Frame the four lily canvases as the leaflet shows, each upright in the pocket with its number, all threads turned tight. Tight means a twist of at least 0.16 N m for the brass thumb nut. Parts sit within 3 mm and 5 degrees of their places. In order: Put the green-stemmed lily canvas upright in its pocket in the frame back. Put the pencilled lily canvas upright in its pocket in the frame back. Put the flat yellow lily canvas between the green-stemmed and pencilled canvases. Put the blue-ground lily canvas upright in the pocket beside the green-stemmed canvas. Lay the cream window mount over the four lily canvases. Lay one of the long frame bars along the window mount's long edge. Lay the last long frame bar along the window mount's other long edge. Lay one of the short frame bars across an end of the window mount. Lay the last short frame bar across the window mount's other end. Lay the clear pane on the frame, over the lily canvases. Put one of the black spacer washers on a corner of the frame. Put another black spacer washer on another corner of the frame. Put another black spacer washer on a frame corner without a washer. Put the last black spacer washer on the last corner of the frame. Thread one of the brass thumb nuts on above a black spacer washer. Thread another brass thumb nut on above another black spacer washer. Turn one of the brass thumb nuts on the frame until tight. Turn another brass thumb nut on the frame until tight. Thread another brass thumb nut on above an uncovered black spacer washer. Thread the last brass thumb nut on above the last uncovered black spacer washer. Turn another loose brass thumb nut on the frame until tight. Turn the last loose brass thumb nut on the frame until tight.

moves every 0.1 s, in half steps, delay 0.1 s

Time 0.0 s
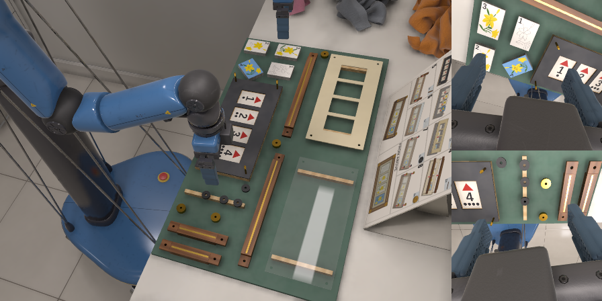C554 R469719395500600500486500401094e394684410 L513719501500600500485500401094e436675513

hold
B502504497
B508513490
B516525480
B523536472
B528543467
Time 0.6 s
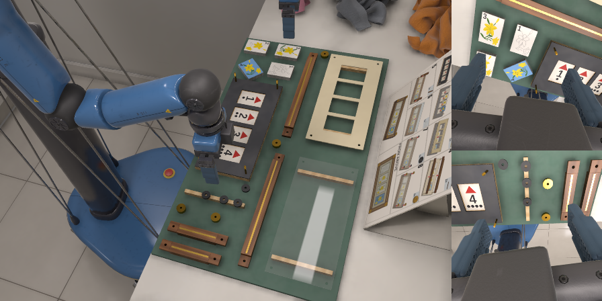C554 R472719398501600500480501402094e399684417 L521719501501600501480501402094e446675518

B530545465
B529543466
B524538470
B518528477
B511516486
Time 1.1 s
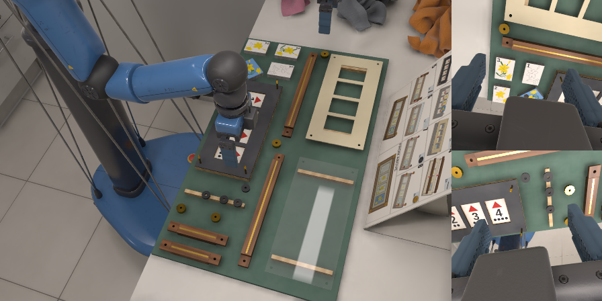C554 R483719406500600500469500405094e410684433 L544720503499600500468500405094e469675527

R492498495 L492494495
hold
hold
hold
hold
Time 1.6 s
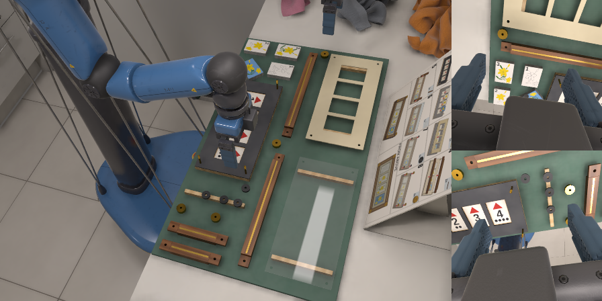C554 R481719405500600500468500405094e411684433 L544719501500600500467500405094e470675527

hold
hold
hold
hold
hold
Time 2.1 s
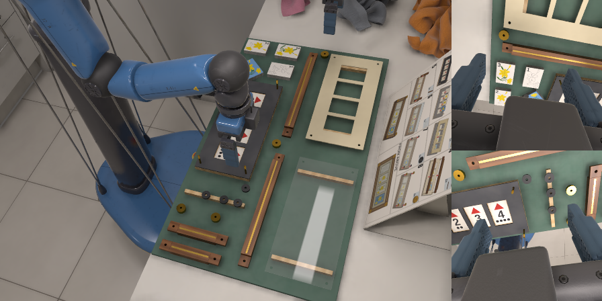C554 R482719406500600500468500405094e411684433 L545719502500600500468500405094e470675528

R500506500e500506500 L500506500e500506500
R501520502e500520500 L501520502e500520500
R501536502e500534500 L501536502e500534500
R500546500e498540501 L500548500e498542501
R500548500e498542501 L500550500e498542501
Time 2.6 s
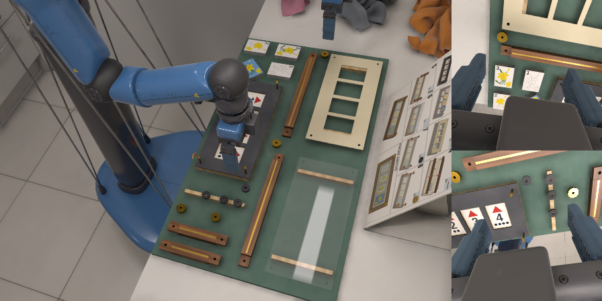C554 R482727406500600500468500405094e411691433 L545727502500600500468500405094e470682528

R499544498e498540501 L499544498e500542500
R498540501e500540500 L500540500e500540500
R498538501e500540500 L500536500e500540500
R500540500e500540500 L500538500e500540500
R500536500e502540499 L500536500e500540500
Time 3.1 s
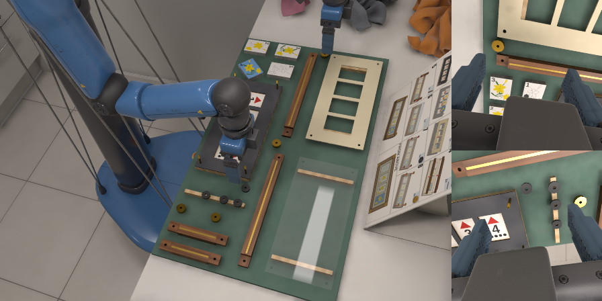C554 R482739405500600500468500405094e410702434 L545739502500600500468500405094e470693528

R500526500e504540499 L500526500e502540499
L500510500
hold
hold
hold
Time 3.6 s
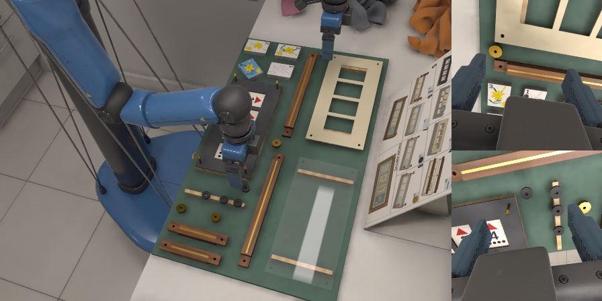C554 R482742405500600500468500405094e411707433 L545742502500600500467500405094e470698528

hold
L488506509500516500486
L476510516500536500500
L461516526500560500500
L448522536500580500500
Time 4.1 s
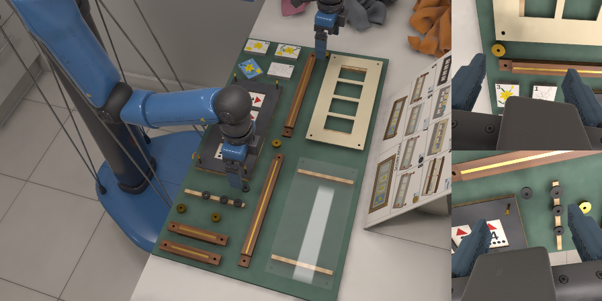C554 R482742405500600500468500405094e411707433 L540744505500600500443500418083e465701530

L440526543500592500500
L437526547500600500500
R500500500 L436528545500602500500
L438530544500600500500
L445536539502590499500
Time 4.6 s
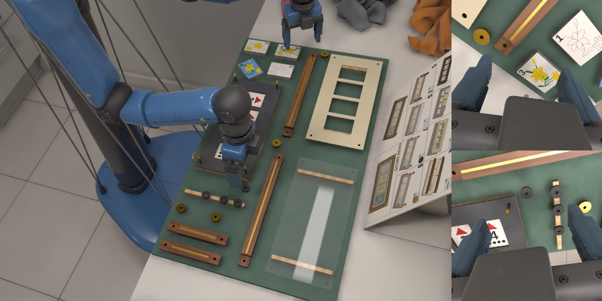C554 R482742405500600500468500405094e411707433 L523752517500600499400500496080e446707537

L454544531502572499500
L473544519501542502500
L490538506501518502500
L498522501
hold
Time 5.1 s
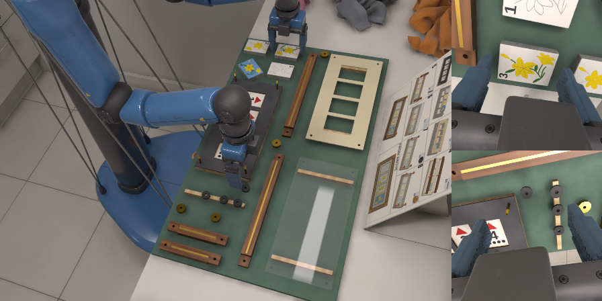C554 R482742405500600500468500405094e411707433 L516762522500600500405500533080e438709540

hold
hold
hold
hold
L500508500
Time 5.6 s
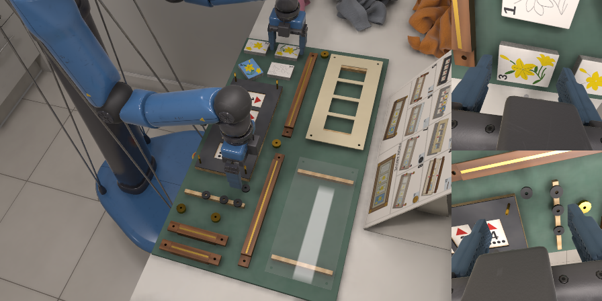C554 R482742405500600500468500405094e411707433 L516762522500600500405500532080e438709540

L500516500
L498516501
L498512501499500498460
L500506500499500498460
L500502500500500500460
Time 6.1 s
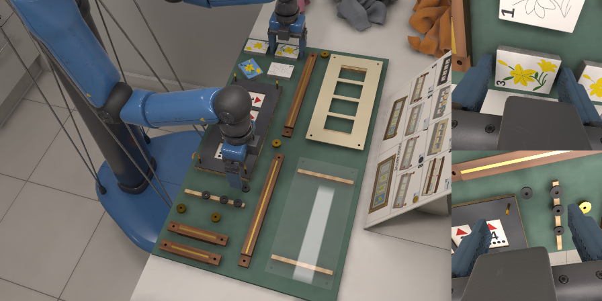C554 R482742405500600500468500405094e411707433 L516765522500600500405500532076e438709540

L500500500500500500460
L500500500500500500490
L500500500500500500490
L500500500500500500490
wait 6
L499478498
L495454493
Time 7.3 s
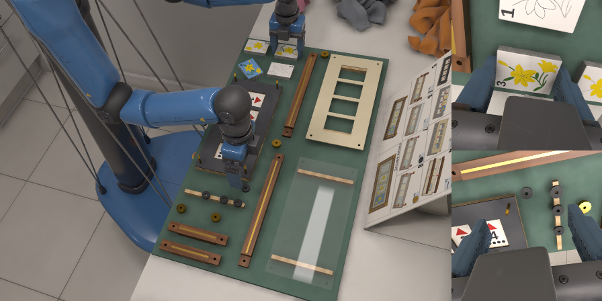C554 R482742405500600500468500405094e411707433 L516764522500600500405500532069e438709540

L484434472
L472430445503500501500
L459452419
L450478401503500503500
L445494395
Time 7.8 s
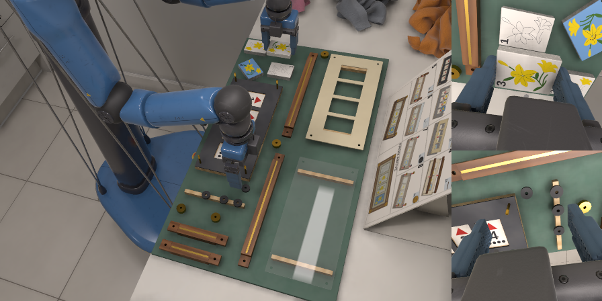C554 R482742405500600500468500405094e411707433 L507750505500600503405499532069e437709538

L444498393501500502500
L444500393501500502500
L444502393503500503500
L444500391
L444500391501500502500
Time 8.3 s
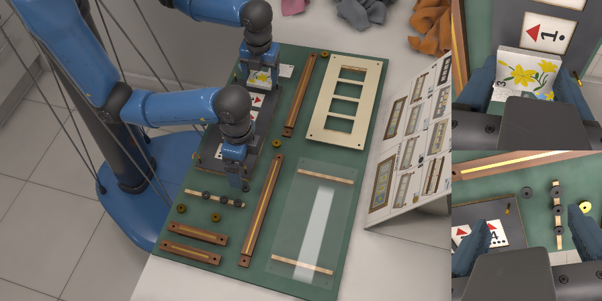C554 R482742406500600500468500405094e411707433 L492750476499600506405497532069e440708530

L444500391503500501500
L445502393
L449516404501500502500
L457532420501500504500
L474538450
